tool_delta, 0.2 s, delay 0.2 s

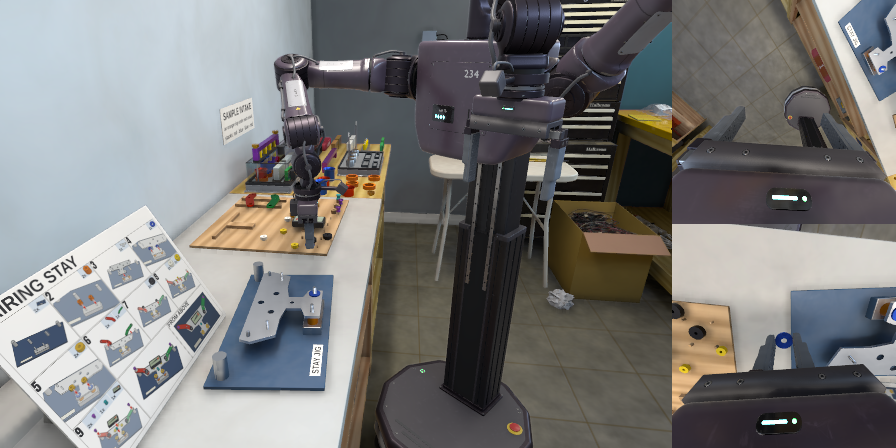R -75 480 1034, 1 100 1, 2 1 -100, 25. L 246 194 615, 0 100 0, -67 0 74, 110. Base. Camera 1441, -1 39 92, 100 2 0

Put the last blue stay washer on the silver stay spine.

R504600491499500500475 L500500499500500500500 B500500500
